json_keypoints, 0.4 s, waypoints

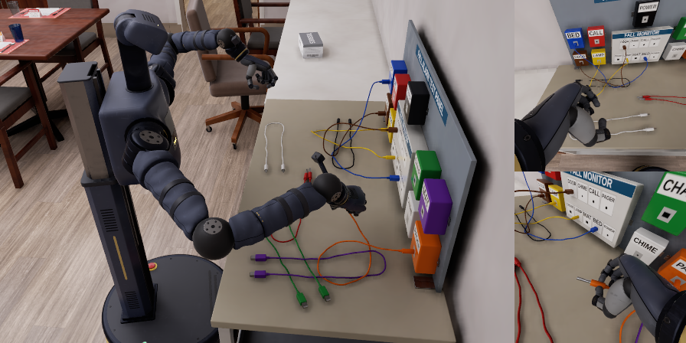R 601 -267 77, -9 45 -89, 98 19 0, 2, tips 18 34 106, 19 57 108, 6 45 63, -10 42 56, -22 41 51. L 438 247 223, 3 -50 -87, -100 -7 1, 14, tips 17 -26 107, 18 -68 108, 6 -44 74, -10 -40 66, -21 -39 59. Base. Camera 266 -1288 941, 7 82 -57, 99 -12 -4
{"right": {"points": [611.4, -320.1, 183.7, 590.2, -268.7, 76.8, 611.9, -264.6, 76.7], "thumb": [17.9, 33.7, 106.3], "index": [19.1, 56.5, 107.6], "middle": [6.1, 45.1, 62.9], "ring": [-9.9, 42.5, 56.0], "little": [-21.7, 41.4, 51.2]}, "left": {"points": [434.0, 307.3, 327.0, 420.7, 246.0, 223.2, 455.1, 248.6, 223.0], "thumb": [17.5, -26.2, 106.6], "index": [17.7, -67.6, 107.9], "middle": [6.5, -43.6, 74.4], "ring": [-10.0, -40.0, 65.9], "little": [-21.2, -39.1, 59.5]}, "base": [0.0, 0.0, 0.000]}

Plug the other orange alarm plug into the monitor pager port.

{"right": {"points": [611.3, -319.8, 203.4, 591.1, -268.1, 96.5, 610.8, -264.4, 96.5], "thumb": [18.1, 37.8, 104.0], "index": [19.5, 51.4, 105.1], "middle": [6.2, 45.4, 62.4], "ring": [-10.0, 43.4, 55.6], "little": [-21.1, 40.5, 52.0]}, "left": {"points": [433.9, 307.4, 327.0, 420.7, 246.1, 223.2, 455.1, 248.7, 223.1], "thumb": [17.4, -26.0, 106.6], "middle": [6.5, -43.7, 74.5], "ring": [-10.2, -40.0, 66.0], "little": [-21.0, -39.0, 59.5]}}
